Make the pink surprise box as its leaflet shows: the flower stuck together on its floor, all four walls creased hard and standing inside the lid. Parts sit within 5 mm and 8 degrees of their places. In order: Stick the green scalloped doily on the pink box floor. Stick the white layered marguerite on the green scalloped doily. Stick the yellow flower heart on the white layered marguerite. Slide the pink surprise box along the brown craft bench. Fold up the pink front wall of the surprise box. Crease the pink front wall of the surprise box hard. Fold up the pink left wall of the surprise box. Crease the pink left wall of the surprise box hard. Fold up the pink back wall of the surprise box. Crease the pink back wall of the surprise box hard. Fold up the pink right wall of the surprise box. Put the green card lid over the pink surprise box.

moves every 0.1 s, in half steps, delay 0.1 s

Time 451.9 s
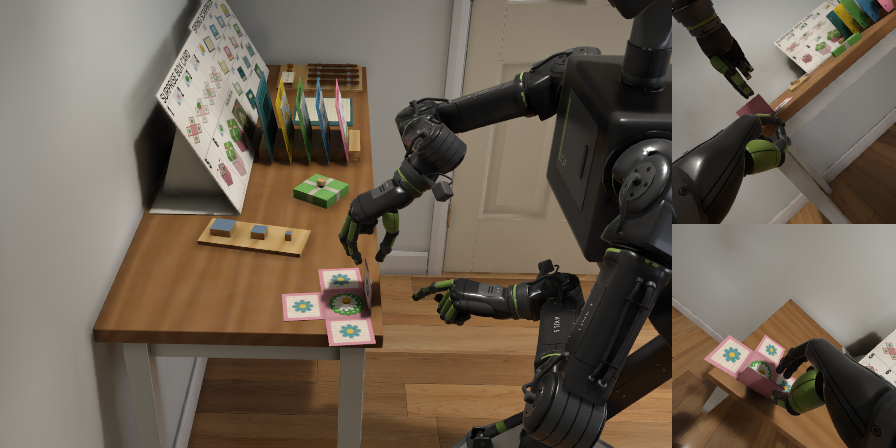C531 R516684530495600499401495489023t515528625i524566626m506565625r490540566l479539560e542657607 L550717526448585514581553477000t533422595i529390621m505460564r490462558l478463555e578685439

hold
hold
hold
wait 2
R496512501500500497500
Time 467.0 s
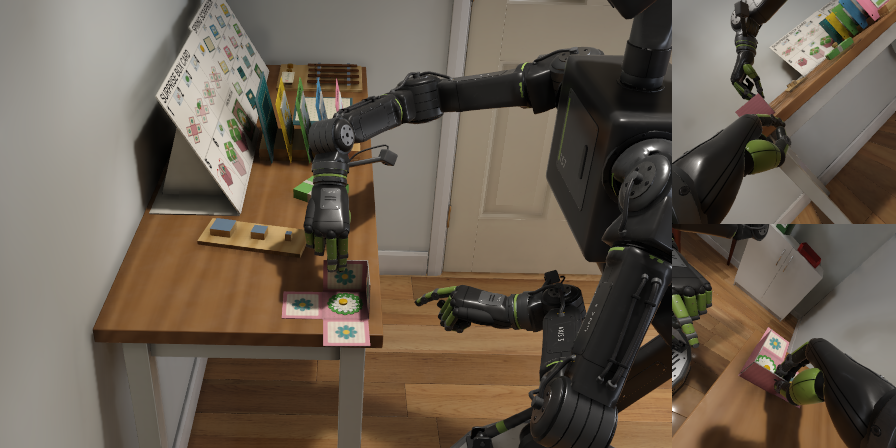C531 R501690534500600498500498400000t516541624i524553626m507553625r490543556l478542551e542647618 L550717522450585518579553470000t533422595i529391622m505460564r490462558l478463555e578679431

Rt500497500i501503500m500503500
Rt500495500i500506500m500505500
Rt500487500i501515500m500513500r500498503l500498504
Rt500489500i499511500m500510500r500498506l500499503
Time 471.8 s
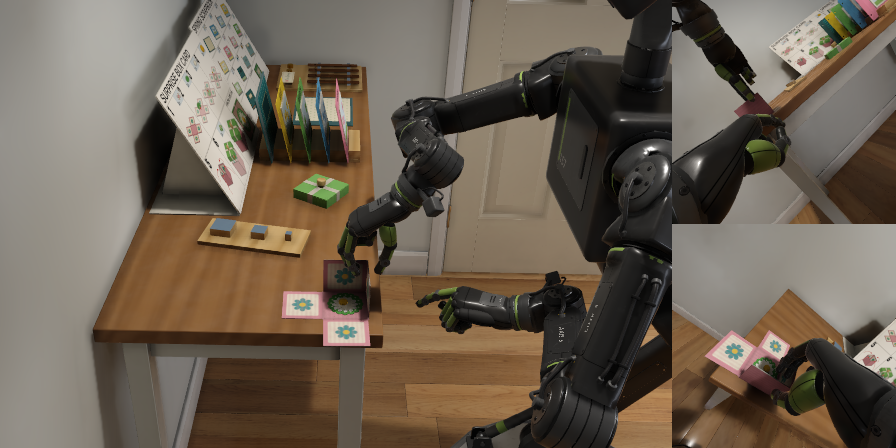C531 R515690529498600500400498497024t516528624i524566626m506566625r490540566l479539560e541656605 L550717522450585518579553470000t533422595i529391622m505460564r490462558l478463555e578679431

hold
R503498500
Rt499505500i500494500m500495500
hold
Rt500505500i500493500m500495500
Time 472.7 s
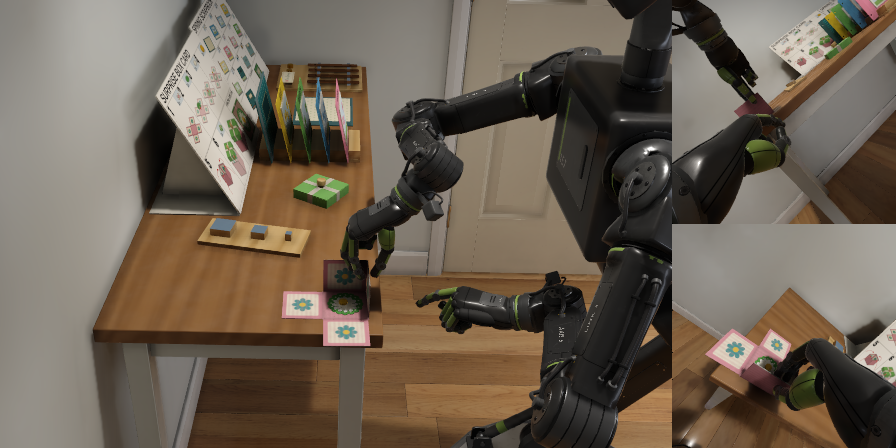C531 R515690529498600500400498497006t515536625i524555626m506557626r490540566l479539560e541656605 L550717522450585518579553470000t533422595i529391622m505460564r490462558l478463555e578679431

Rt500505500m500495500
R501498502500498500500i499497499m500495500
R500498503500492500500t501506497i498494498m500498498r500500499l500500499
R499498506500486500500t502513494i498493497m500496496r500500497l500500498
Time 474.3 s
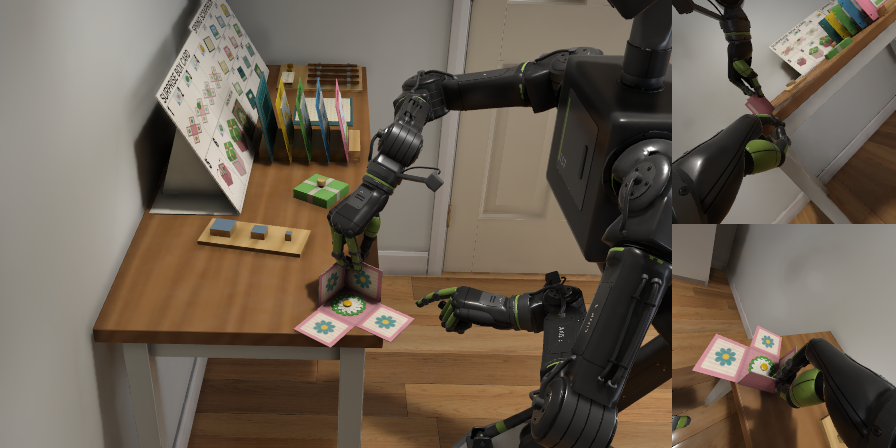C531 R509690534499600499430498428000t514539624i524548625m506553625r490541558l479540552e546646626 L550717522450585518579553470000t533422595i529391622m505460564r490462558l478463555e578679431

R490498503500462500500
R488498504500462500500r500501499l500501499
R487498503501462502500
R488498501500462503500
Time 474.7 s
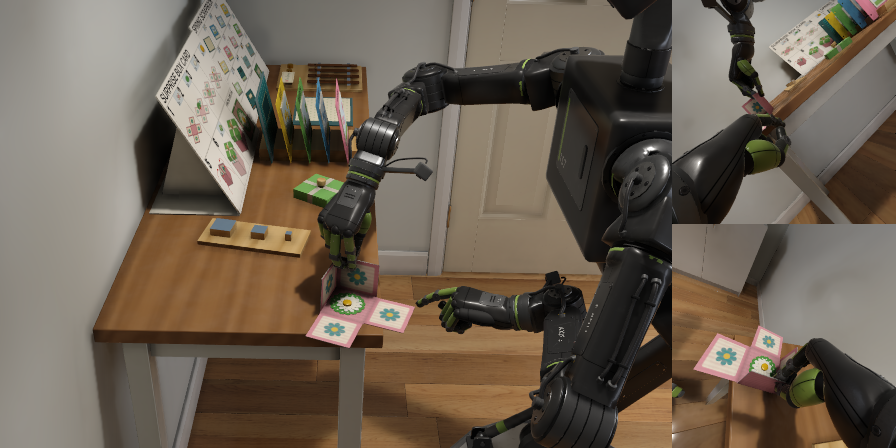C531 R506690535499600498453498412000t514539624i523548625m506553625r490542556l478542551e546643626 L550717522450585518579553470000t533422595i529391622m505460564r490462558l478463555e578679431

R490498500500462500500
R489498499500462500500
R488498497501462502500
R489500499500464503500
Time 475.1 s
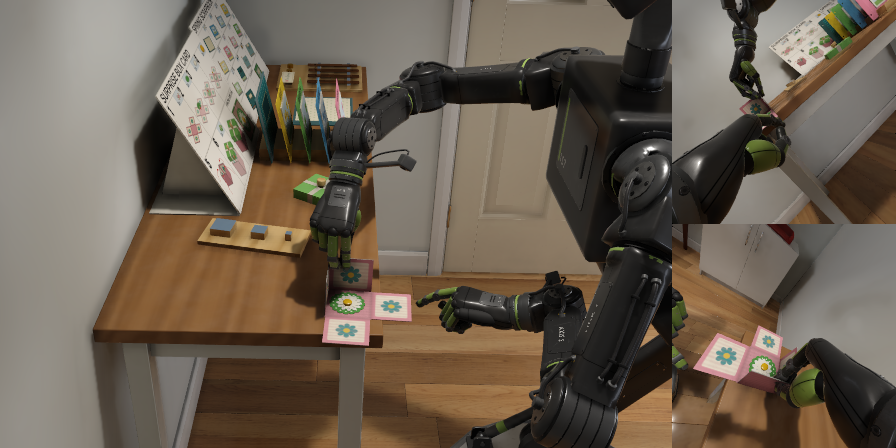C531 R504690535500600498480498402000t514539624i523548625m506553625r490542556l478542551e543643623 L550717522450585518579553470000t533422595i529391622m505460564r490462558l478463555e578679431

R492502503492470503500
R494504512486480501500
R498506520477490500500
R500508523473496501500
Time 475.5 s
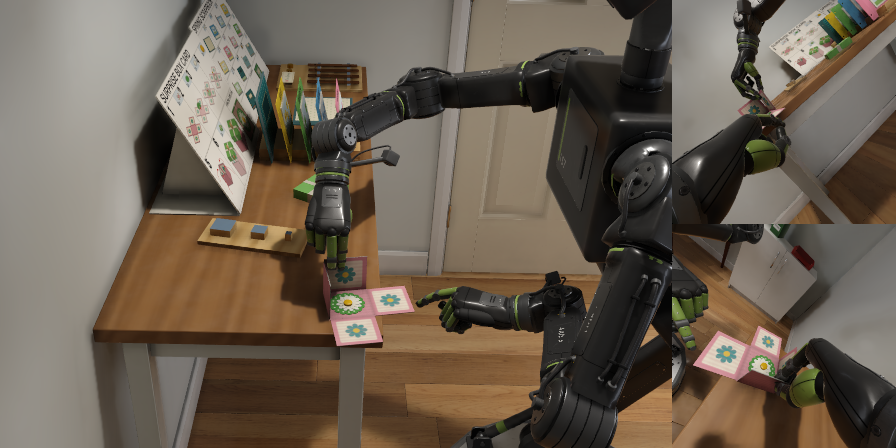C531 R502691535500599490500490401000t514539624i523548625m506552625r490542556l478542551e545647623 L550717522450585518579553470000t533422595i529391622m505460564r490462558l478463555e578679431

R500508520477500500500
R501508514484500499500
R502506506493500501500
hold
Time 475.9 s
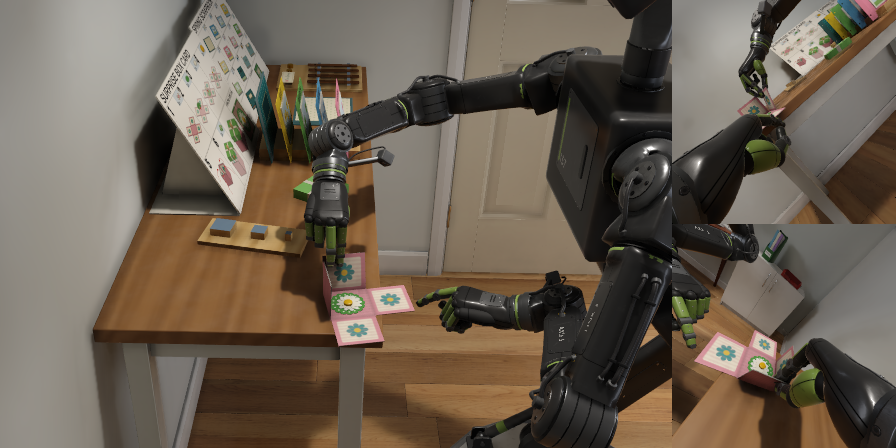C531 R501691538500597474500474403000t514539624i523548625m506552625r490542556l478542551e549652627 L550717522450585518579553470000t533422595i529391622m505460564r490462558l478463555e578679431

Ri500497499r500501500
hold
hold
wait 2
L489504509500496500500
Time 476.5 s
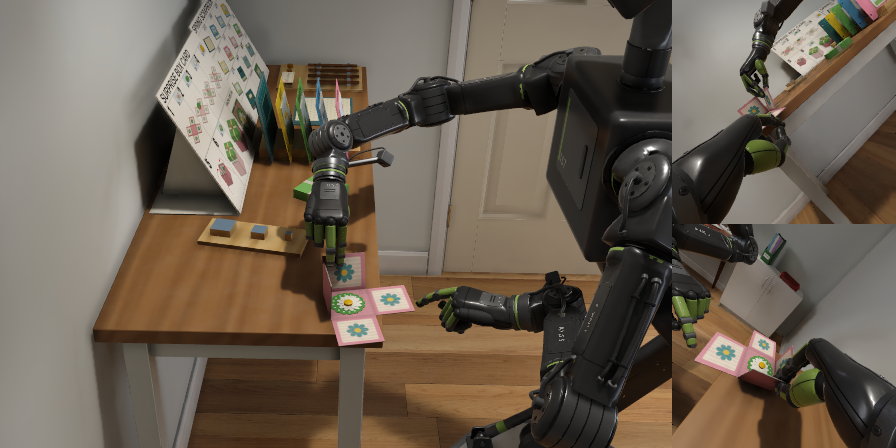C531 R501691538500597474500474403000t514539624i524549625m506552625r490543556l478542551e549652627 L550717522450585518579553470000t533422595i529391622m505460564r490462558l478463555e578679431

L475510520500492500500
L464508528500490500500
L461496531500490500500
L472470519e478504527
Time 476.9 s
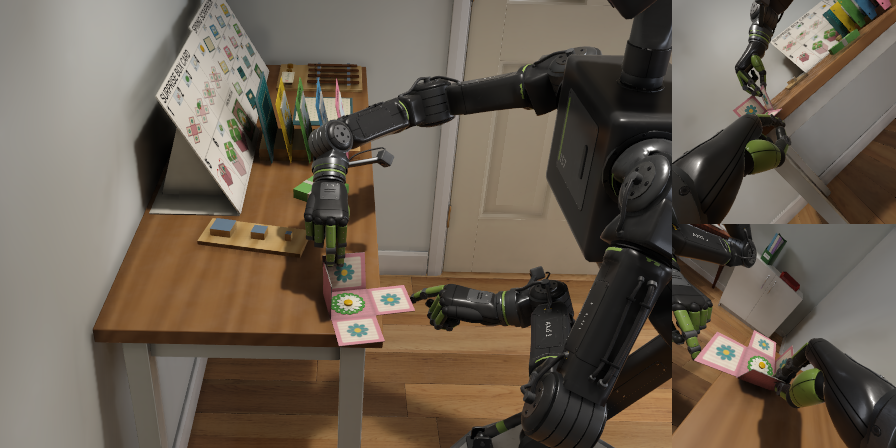C531 R501691538500597474500474403000t514539624i524549625m506552625r490543556l478542551e549652627 L543718527449585515581553476000t533422595i529391622m505460564r490462558l478463555e575683438

Rt505519493m500493496e501496504 L486448505500498500500e479492509
R504504499 L488436497i500499499e479486499
L482438494i500498499e479482496
L471450489i500498499e479478489
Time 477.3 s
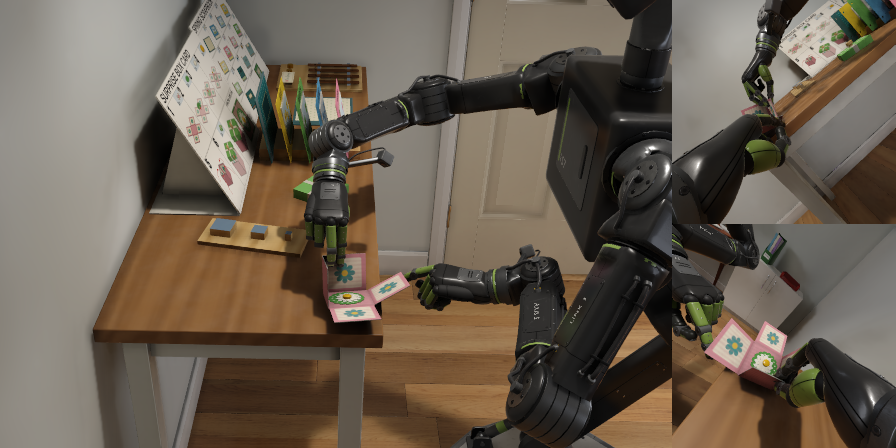C531 R501691538500597474500474403000t515540624i524550626m507552625r490543556l478542551e549651627 L539707527449585514582553476000t533422595i529391622m505460564r490462558l478463555e571680438

L462466487e481474485
L459488484e487474480
L461504482e492478481
L466516483e498484481
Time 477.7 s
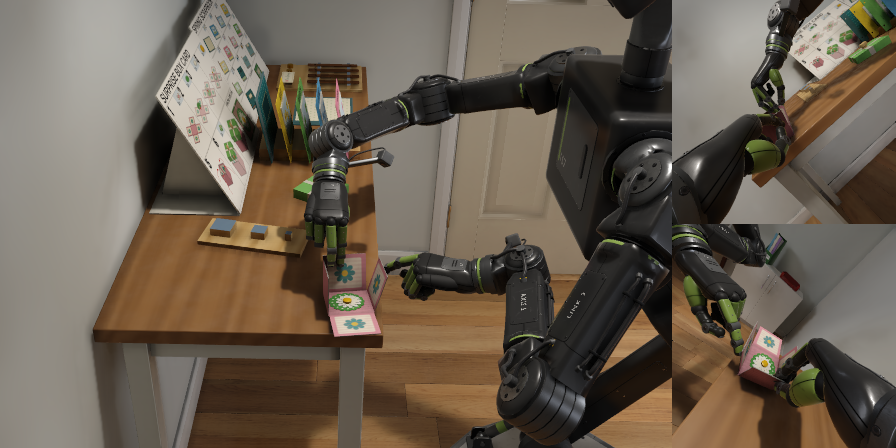C531 R501691538500597474500474403000t515540624i524550626m507553625r490543556l478542551e549651627 L530703524449585514582553476000t533422595i529390621m505460564r490462558l478463555e568675434

L473520485e501490484
R503504500500500500500 L479522486e503492488
L481522489e503494490
L487518493i500501500e502496496
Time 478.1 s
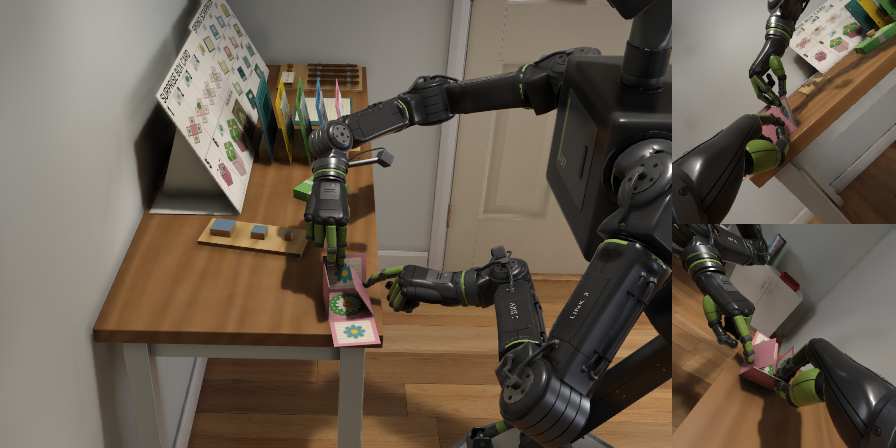C531 R501691538500596474500474404000t515540624i524550626m507553625r490543556l478542551e549651627 L524708521449585514582553476000t533422595i529389621m505460564r490462558l478463555e568673432

L494516495
L500516497
L507514499i499502501
L506508501
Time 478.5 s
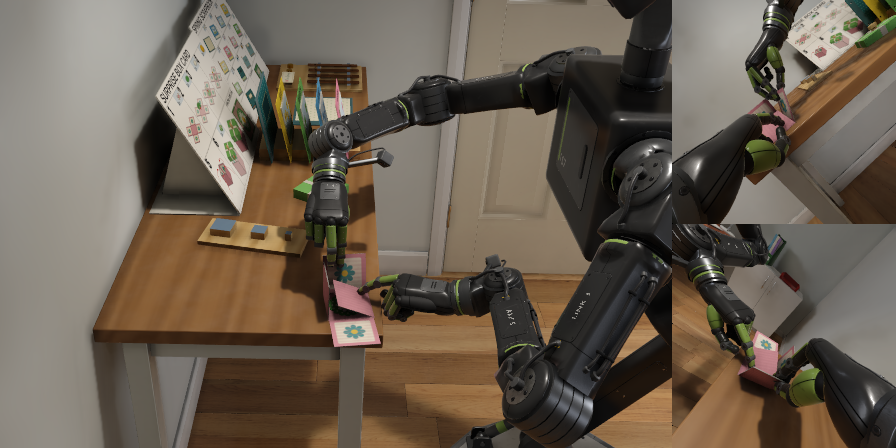C531 R501691538500596474500474404000t515540624i524550626m507553625r490543556l478542551e549651627 L524711521449585515581553477000t533422595i529386619m505460564r490462558l478463555e569674431

hold
Li500506502
hold
Li500507503
Li500506503
Li500507503
Li500509503
L503504500499500498500i499510504
Li499510504
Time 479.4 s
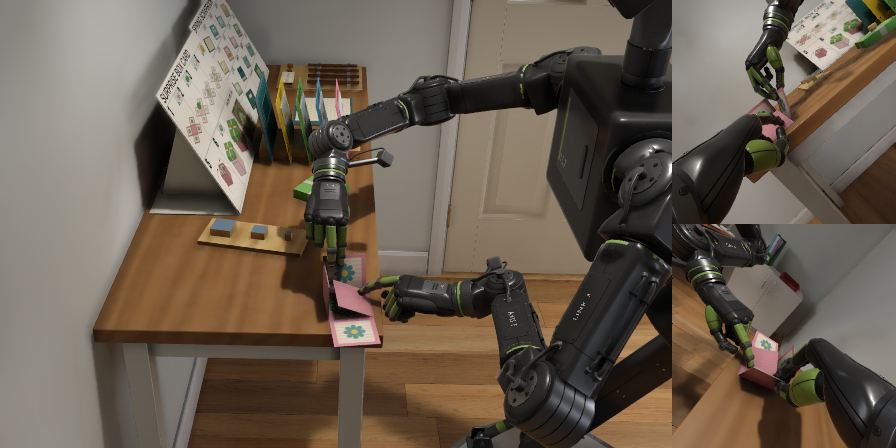C531 R501691538500596474500474404000t515540624i524550626m507553625r490543556l478542551e549651627 L524711521448584515581554477000t533422595i529387620m505460564r490462558l478463555e569674431

Li499510504
Li499511503
hold
Li499511503
Li499511504
hold
hold
Li500511504
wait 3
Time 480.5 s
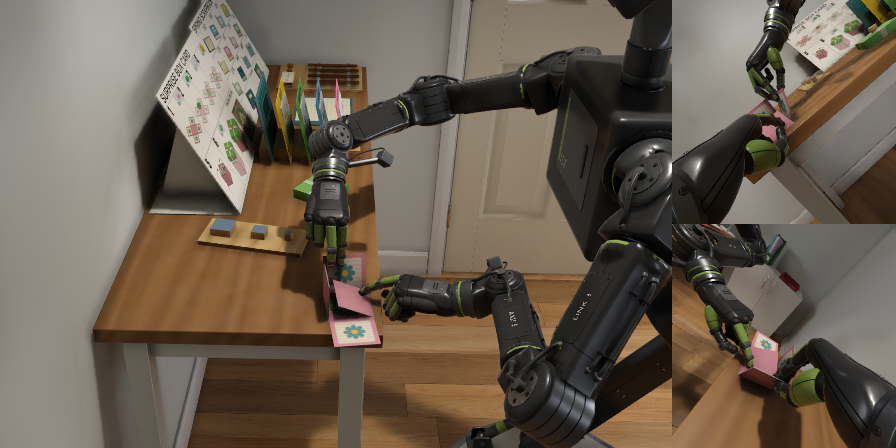C531 R501691538500596474500474404000t515540624i524550626m507553625r490543556l478542551e549651627 L524711521448584515581555477000t533422595i529390621m505460564r490462558l478463555e569674431

hold
hold
Li499510503
hold
hold
Li499511503
hold
hold
Li499511503
hold
hold
Li499511503
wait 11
Li499511504
hold
hold
hold
hold
Li499510503
hold
hold
hold
hold
hold
Li499510502
hold
L503506498
L503496498
L504486499i498511503
L507476499i498510503
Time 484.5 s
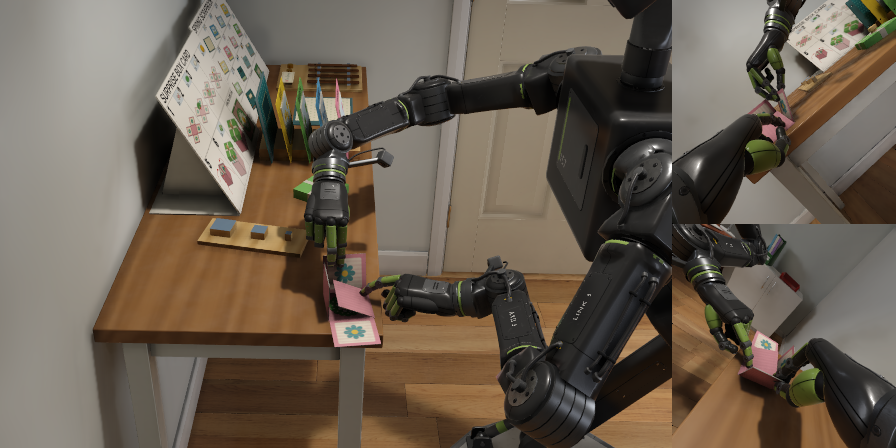C531 R501691538500596474500474404000t515540624i524550626m507553625r490543556l478542551e549651627 L525710521448584515581554477000t533422595i529395622m505460564r490462558l478463555e569674431

L511470501
R504502495506502501500 L518468504e492496503
R504502492511500501500 L526470505i501492498e493500508
R505502486517500499500 L539482508i502489497e503512510
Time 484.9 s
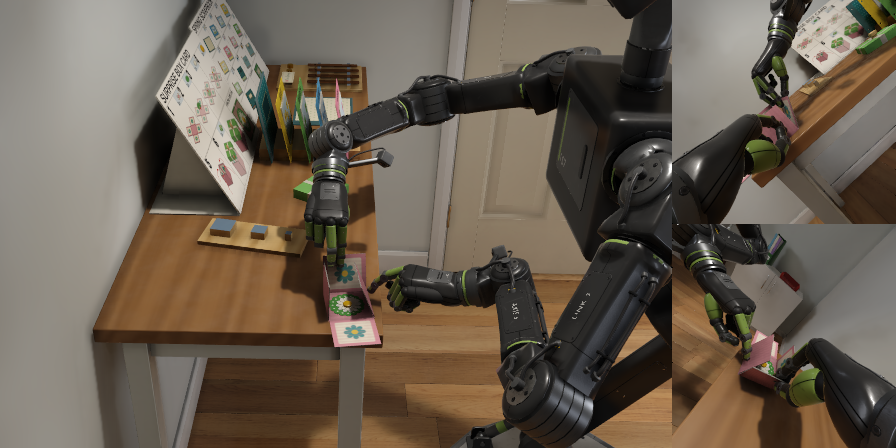C531 R501691538500597477500477403000t515540624i524550626m507553625r490543556l478542551e548650626 L528704522449585514581553477000t533422595i527401624m505460564r490462558l478463555e568673432

R504500482523500500500 L549500510e514524515
R504502479526500500500 L559518517i501495499e522534521
R504502479526500500500 L567532521e528540529
R504502482526500500500 L566546522i500499500e532540531
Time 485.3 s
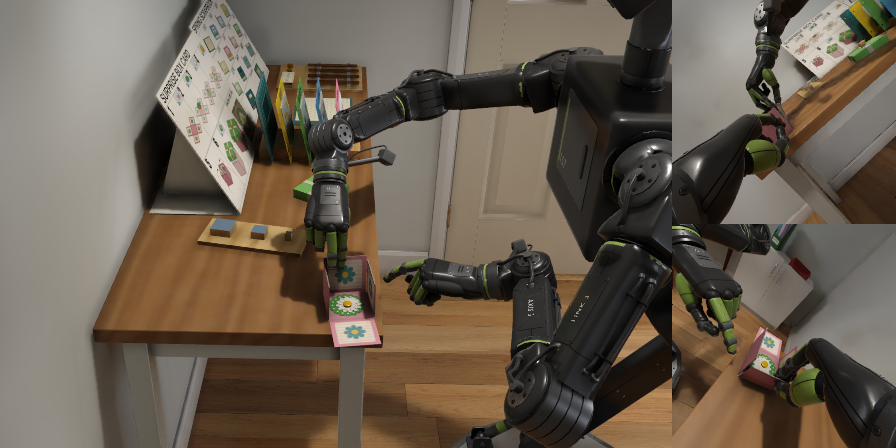C531 R501691535500600491500491400000t515540624i524550626m507553625r490543556l478542551e543645621 L539706524449585515581553477000t533422595i529391622m505460564r490462558l478463555e572680436

R503504485523502500500 L558552523e532536528
R503504488518502501500 L545544518e526528523
R502504493514500502500 L529532511e517518515
L514516505e508508507
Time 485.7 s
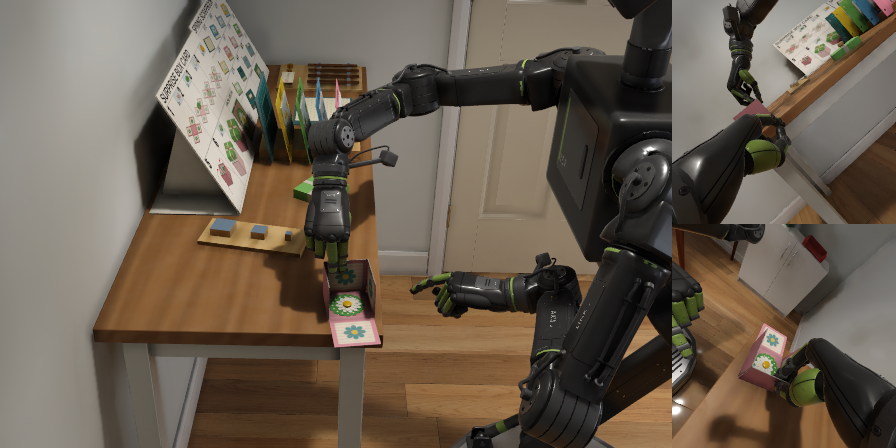C531 R502691533500600506500506400000t515540624i524550626m507552624r490543556l478542551e539641615 L549716529449585514581553477000t533422595i529390622m505460564r490462558l478463555e578686441

Rt503514495i499497499m499495498
R502504499t501505499i500499500m500498500
Rt500499500i500501500m500501500
Rt500497500i500503501m500503500
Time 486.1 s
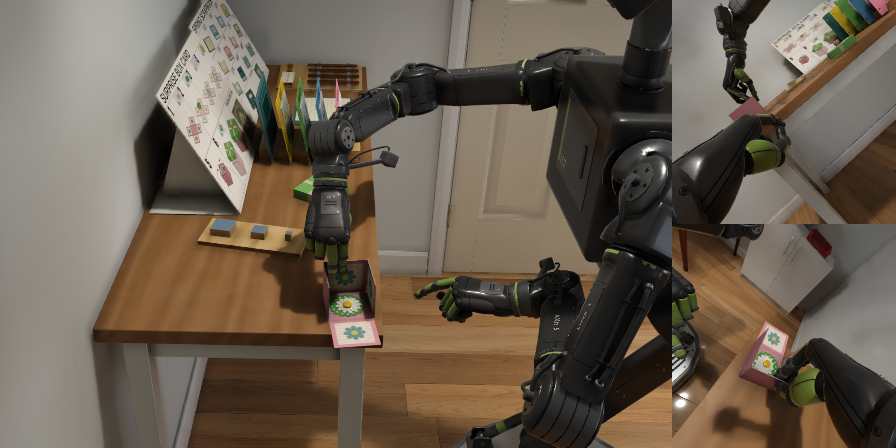C531 R501691533500600507501507400000t515539625i525550626m507553625r490543556l478542551e539640615 L550717529449585515581553477000t533422595i529390622m505460564r490462558l478463555e578686441

Rt500496500i501505501m500506500
Rt500487500i499512499m500514500r500499502l500498503
Rt500490500i499512500m500510501r500498506l500499503
Rt500494499i499508498m500506500r500499504l501498506
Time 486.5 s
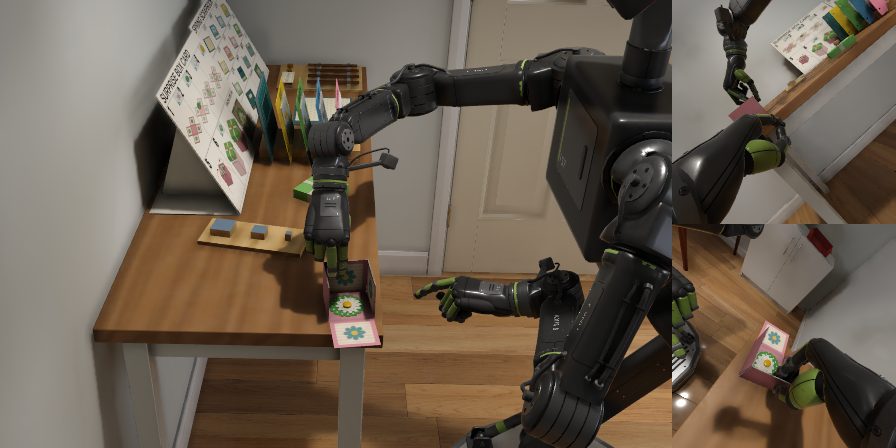C531 R501691533500600508500508400019t515528625i524560626m507565625r490542558l478541553e539641615 L550717529449585515581553477000t533422595i529390622m505460564r490462558l478463555e578686441

Rt500499500i500506499r500499503l501499502
Rt500501500r500500502l501498503
Rl501499503
Rr500500502l500500504
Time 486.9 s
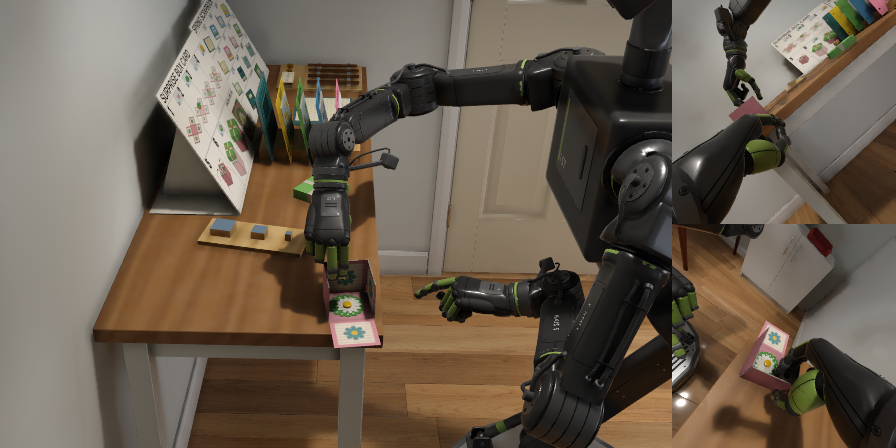C531 R502691533500600508500508400023t515528624i524565625m507565625r490541562l479539557e539641615 L550717529449585515581553477000t533422595i529390622m505460564r490462558l478463555e578686441

R502494499r500500502l500500502
R503480500r500500502l500500501
R503468500r500500502
R504466499500506500500
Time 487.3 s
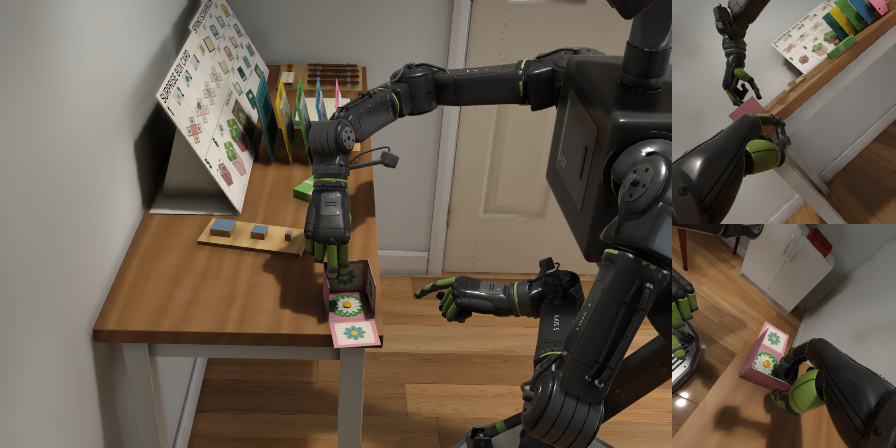C531 R502689533500600508500508400023t515528624i524566625m507565625r490541564l479539559e539639615 L550717529449585515581553476000t533422595i529390622m505460564r490462558l478463555e578686441

R509470498498514501500r500499501
R512480499498524501500
R512488499496532501500
R513496497496534501500
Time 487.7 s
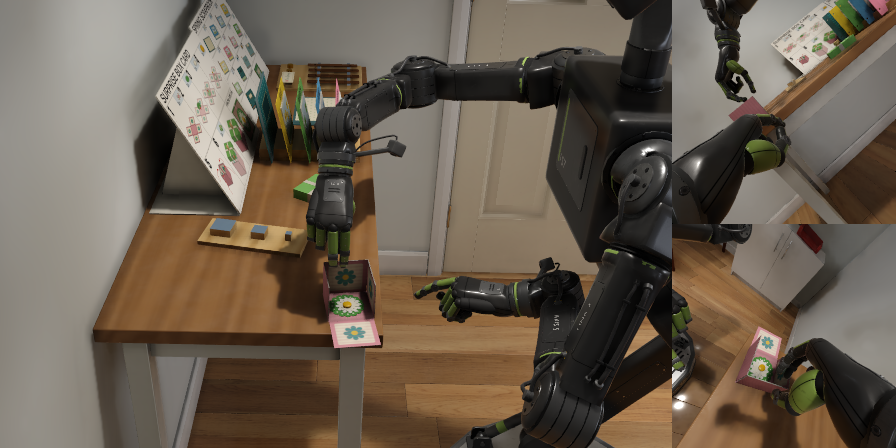C531 R503684532500600507487507401023t515528624i524566625m507565625r490540566l479539559e540637619 L550717529449585515581553476000t533422595i529390622m505460564r490462558l478463555e578686441

R514498499497534502500e508490519
R516498498497536502500
R516498498497536502500
R516498498498534501500
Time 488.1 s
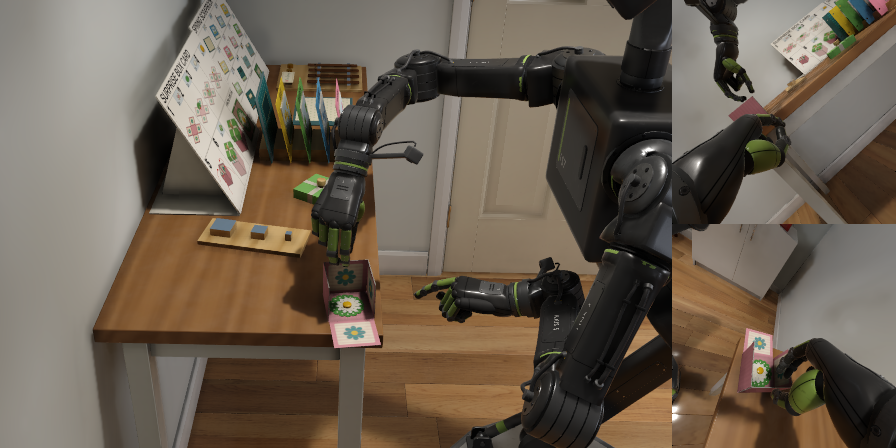C531 R506684532500600505461504408023t515528624i524566625m507565625r490540566l479539559e541636622 L550717529449585515581553476000t533422595i529390622m505460564r490462558l478463555e578686441

R514498499497536500500
R514498499496536501500
R516498498497536502500
R516498498498536501500
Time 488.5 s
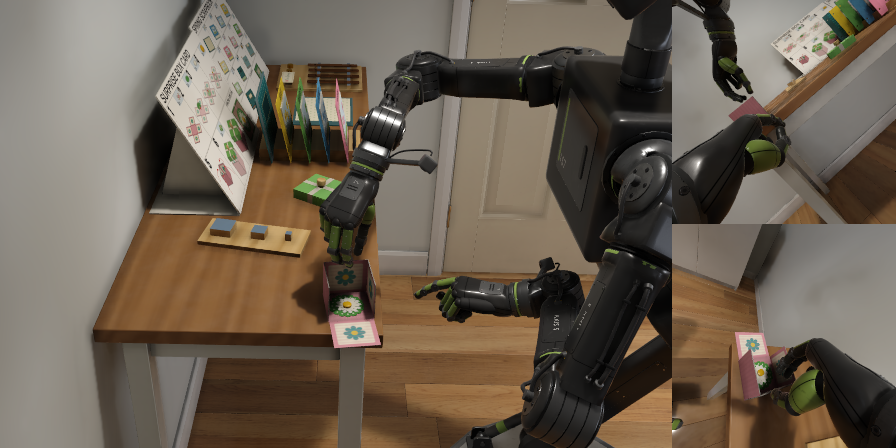C531 R509684532499600503435501424023t515528624i524566625m507565625r490540566l479539559e542638623 L550717529449585515581553476000t533422595i529390622m505460564r490462558l478463555e578686441

R515498496496536501500
R515498496496534501500e496506488
R516498498498534501500e493504485
R516498498498536501500e492508481
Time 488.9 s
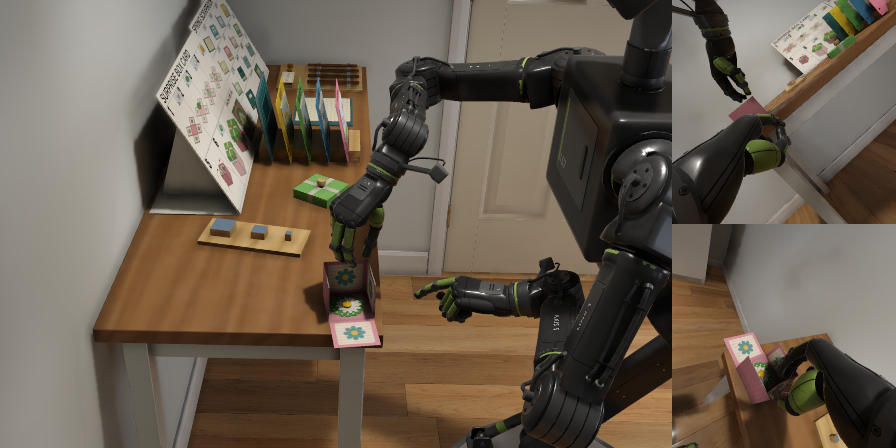C531 R511684531498600501420499440023t515528624i524566625m507565625r490540566l479539559e541639620 L550717529449585515581553476000t533422595i529390622m505460564r490462558l478463555e578686441

R518500496497536502500
R516498498497536502500
R516498498497536502500
R516498498497534500500
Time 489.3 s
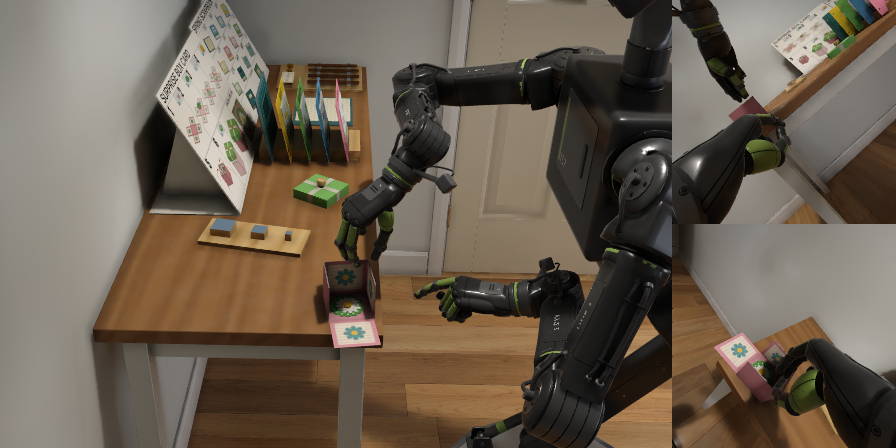C531 R515684531496600499406496467023t515528624i524566625m507565625r490540566l479539559e540643615 L550717529449585515581553476000t533422595i529390622m505460564r490462558l478463555e578686441

R513500497497530500500
R510498497498522501500
R507498499500514500500
R506498501
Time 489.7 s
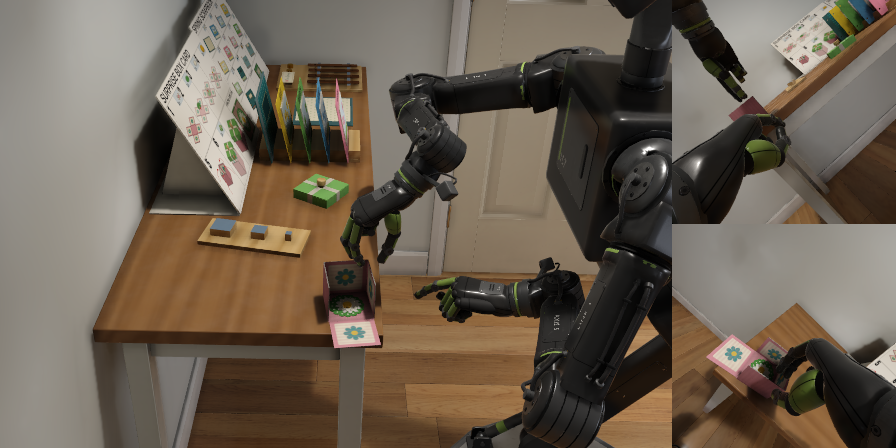C531 R516684530495600499401495484023t515528624i524566625m507565625r490540566l479539559e538645610 L550717529449585515581553477000t533422595i529390622m505460564r490462558l478463555e578686441

R503500500500502500500
hold
hold
hold
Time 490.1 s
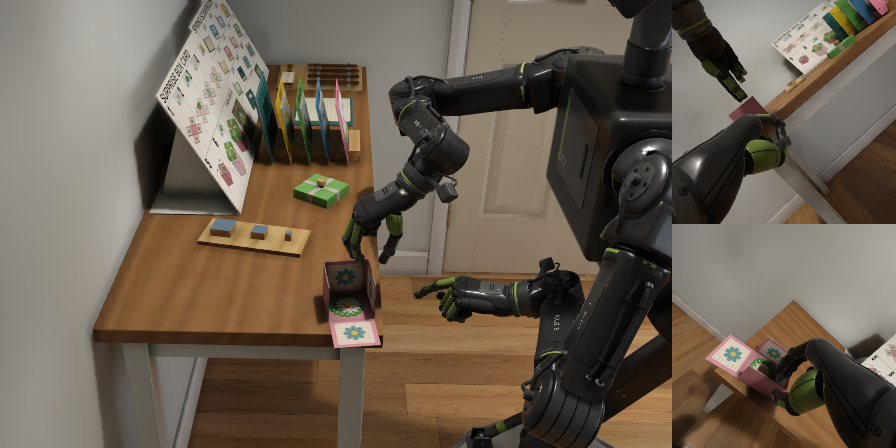C531 R517684530495600499401495485023t515528624i524566625m507565625r490540566l479539559e538645610 L550717529449585515581553477000t533422595i529390622m505460564r490462558l478463555e578686441

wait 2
R497510500500500497500e499496498
R494522499501500494500
R496526498502500496500
R500524500
